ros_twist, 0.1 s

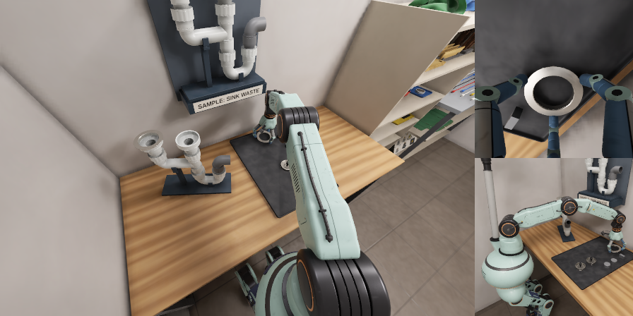R 607 -308 28, 6 1 -100, 100 4 6, 91, tips 0 -54 147, 47 26 147, -46 26 147. Base. Camera 42 174 708, 56 -30 -78, -47 -88 0

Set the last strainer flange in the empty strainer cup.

twist: {linear: {x: -0.055, y: 0.057, z: 0.098}, angular: {x: 0.00, y: -0.31, z: 0.01}}
gripper: {position: 0.076}
thumb: {thumb_x: 0.000, thumb_y: 0.000, thumb_z: 0.000}
index: {index_x: 0.000, index_y: 0.000, index_z: 0.000}
middle: {middle_x: 0.000, middle_y: 0.000, middle_z: 0.000}
cmd_vel: {linear: {x: 0.000, y: 0.000}, angular: {z: 0.00}}
